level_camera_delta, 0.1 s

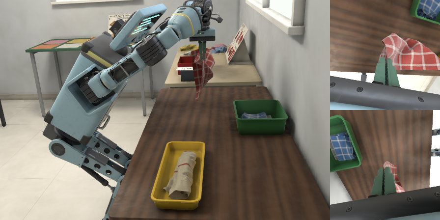R 148 338 1534, 0 100 1, -99 0 10, 2. L 174 338 1747, -2 98 -21, -12 -21 -97, 2. Base. Camera 645, -2 35 93, 100 6 0

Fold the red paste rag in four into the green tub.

R499500500500500500501 L499500500500500500501 B500468501
